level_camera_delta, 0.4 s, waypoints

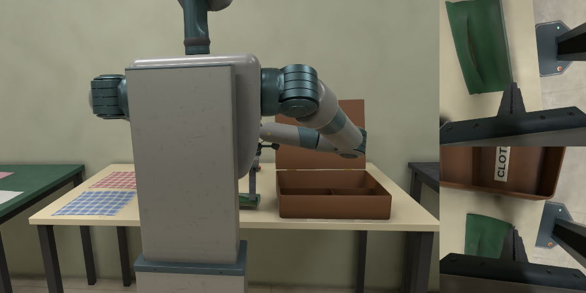R 105 476 1191, -2 100 0, -12 0 -99, 2. L -122 477 1221, 2 100 0, -13 0 -99, 2. Base. Camera 535, -1 23 97, 100 4 0

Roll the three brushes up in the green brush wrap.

R506453547497500500501 L505453547496500501501 B500500500
